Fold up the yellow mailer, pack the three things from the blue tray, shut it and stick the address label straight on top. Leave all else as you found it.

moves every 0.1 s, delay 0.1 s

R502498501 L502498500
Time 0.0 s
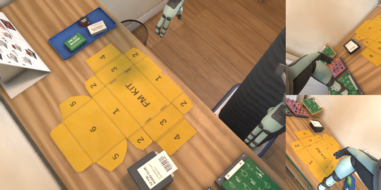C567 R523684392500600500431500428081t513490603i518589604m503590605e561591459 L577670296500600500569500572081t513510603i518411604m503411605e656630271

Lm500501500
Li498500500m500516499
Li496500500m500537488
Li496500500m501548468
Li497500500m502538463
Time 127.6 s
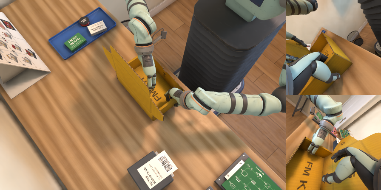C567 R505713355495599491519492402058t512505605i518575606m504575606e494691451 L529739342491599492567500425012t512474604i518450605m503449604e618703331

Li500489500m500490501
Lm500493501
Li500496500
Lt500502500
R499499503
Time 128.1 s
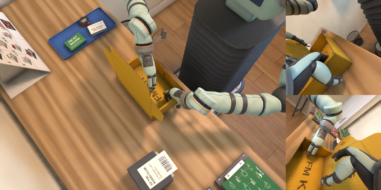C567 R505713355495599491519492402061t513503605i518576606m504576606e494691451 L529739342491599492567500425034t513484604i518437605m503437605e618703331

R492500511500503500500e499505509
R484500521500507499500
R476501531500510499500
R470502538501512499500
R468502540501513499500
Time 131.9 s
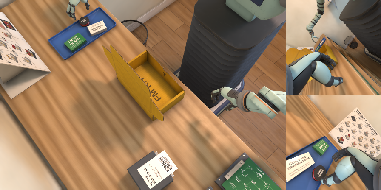C567 R431728444500600500425500434061t513503605i518576606m504576606e496685515 L568713331491599492567500425035t513485604i518437605m503437605e656683322

R501529503
R501523502
R501517501
R501513500
R501508500
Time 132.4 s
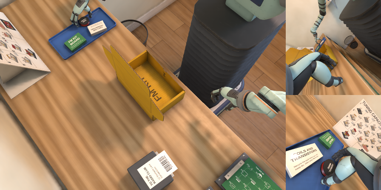C567 R431741444500600500424500435061t513503605i518576606m504576606e498692514 L568713331491599492567500425035t513485604i518437605m503437605e656683322

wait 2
R501500501
hold
Rt500504500i500497500m500495500
hold
Rt500504500
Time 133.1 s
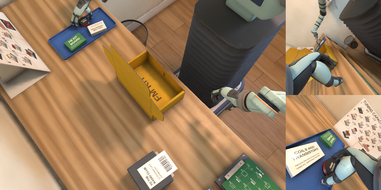C567 R431741444500600500424500435057t513505605i518574606m503575605e499692513 L568713331491599492567500425035t513485604i518437605m503437605e656683322

Rt500504500i500497500m500495500
Rt500504500m500495500
Rt500504500i500497500m500495500
Rt500504500i500497500m500495500
Rt500504500i500497500m500495500
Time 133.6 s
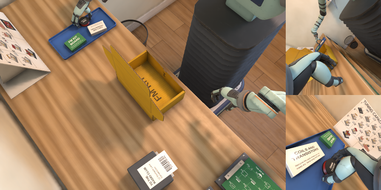C567 R431741444500600500424500435049t513509605i518572606m503569605e499692513 L568713331491599492567500425035t513485604i518437605m503437605e656683322

Rt500504500i500496500m500495500
Rt500504500m500495500
Rt500504500i500496500m500495500
Rt500499500i500496500m500501500
Ri500496500m500501500
Ri500495500
hold
Ri500495500
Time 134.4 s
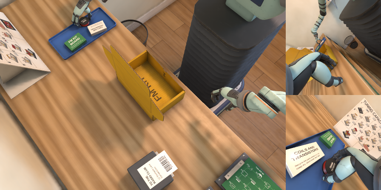C567 R431741444500600499424500435045t513509605i518567606m503566605e498692513 L568713331491599492567500425035t513485604i518437605m503437605e656683322

Ri500495500
Ri500495500
Ri500494500
Ri500494500
Rt500503500i500497499m500499500
Rt500508500i500495499m500498500
Rt501513498i500493498m500496499
Rt501514498i500491498
Ri499490498m500496499
Rm500495499
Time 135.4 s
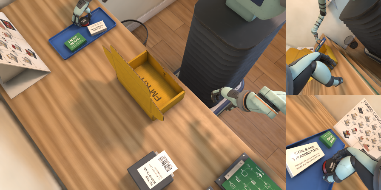C567 R431741444500600500424500435040t513511604i518564605m503564605e499692513 L568713331491599492567500425035t513485604i518437605m503437605e656683322

hold
hold
R501489501
R501476501
R501464500
R503458498
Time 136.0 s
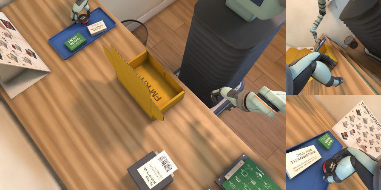C567 R431733444500600500424500435040t513511604i517564605m503564605e497687515 L568713331491599492567500425035t513485604i518437605m503437605e656683321

R510459490
R518464481
R527478472500501500500e494499490
R533490464
R536496462
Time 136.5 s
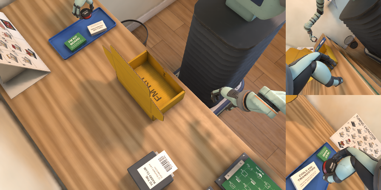C567 R442718432500600500423500436040t513511604i517564605m503564605e494683513 L568713331491599492567500425035t513485604i518437605m503437605e656683322

R536497461
R536498461
R536498462500501499500
R536497462
R536497462
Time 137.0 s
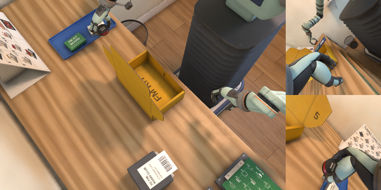C567 R462718410500600500422501437040t513511604i517564605m503564605e490689497 L568713331491599492567500425035t513485604i518437605m503437605e656683322

R536498462
R536498462499501500500e501514458
R536498462
R536498462
R536497462
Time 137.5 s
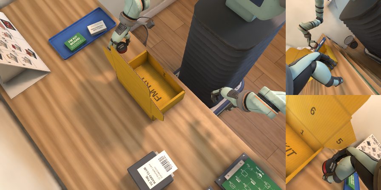C567 R481718388500600500422500438040t513511604i517564605m503564605e491695474 L568713330491599492567500425035t513485604i518437605m503437605e656683321

R535497464500501500500
R530497469
R522498477
R512498488
hold
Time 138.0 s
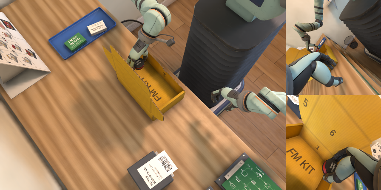C567 R495717373500600500421500439040t513511604i517564605m503564605e495696456 L568713330491599492567500425035t513485604i518437605m503437605e656683321

L500498502
hold
hold
hold
R500499502
hold
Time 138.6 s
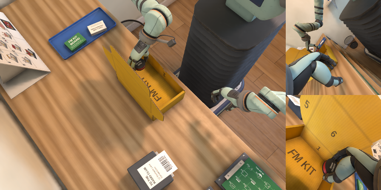C567 R495717373500600500421500438040t513511604i517564605m503564605e495696457 L568713330491599492567500425035t513485604i518437605m503437605e656683321

R499498502
hold
hold
hold
R501511502
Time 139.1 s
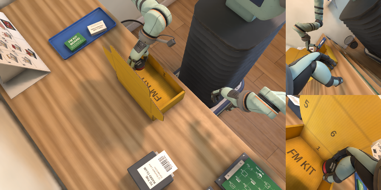C567 R495717373500600500421500438040t513511604i517564605m503564605e495696457 L568713330491599492567500425035t513485604i518437605m503437605e656683321

R501524502t500513498i500491499
R500535502
R500540502
R500536502
R500527502
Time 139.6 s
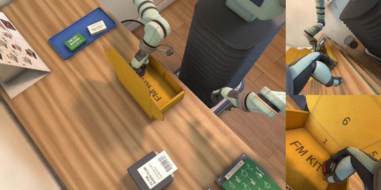C567 R495736373500600500421500439040t512511604i518563605m503564605e499703461 L568713330491599492567500425035t513485604i518437605m503437605e656683321

R501518501
R501512501
hold
hold
R500501501
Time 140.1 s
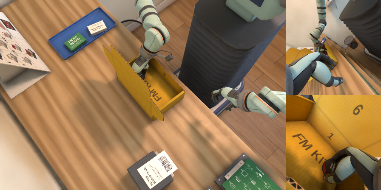C567 R495742373500600500421500438040t512511604i518563605m503564605e500705462 L568713330491599492567500425035t513485604i518437605m503437605e656683321

hold
R500499501500500500500
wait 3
Rt502513499
hold
R500498501
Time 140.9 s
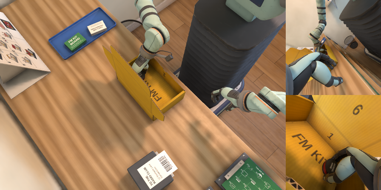C567 R495742373500600499421499438040t512511604i518563605m503564605e500705462 L568713330491599492567500425035t513485604i518437605m503437605e656683321

hold
hold
Rt501506500i500496500m500498500
Rt499500500i500501500m500501500
Rt500499500
Rt500498500i500502500m500502500
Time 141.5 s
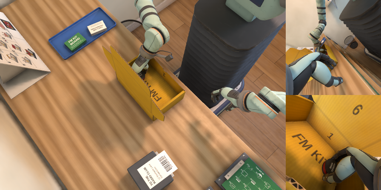C567 R495742373500600500421500438043t512509605i518565606m503565605e500705462 L568713330491599492567500425035t513485604i518437605m503437605e656683321

Rt500498500i500502500m500502500
Rt500497500i500503500m500504500
Rt500493500i500511500m500509500
Rt501495500i500509500
Rm500506500
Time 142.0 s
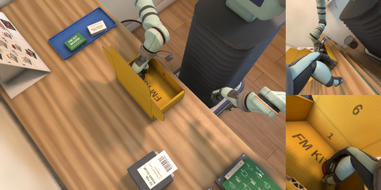C567 R495742373500600500421500438057t512504605i518573606m503572605e500705462 L568713330491599492567500425035t513485604i518437605m503437605e656683321

hold
R500492502
R501481502
R501469502t500501500
R500459501
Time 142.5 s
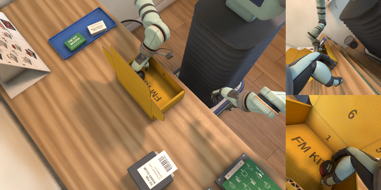C567 R495734373500600499421499438060t513503605i518575606m503575605e499703461 L568713330491599492567500425035t513485604i518437605m503437605e656683321

R497456505501501499500
R492458511e488484499
R483471522500502500500
R474489534500504501500
R470500540500504500500
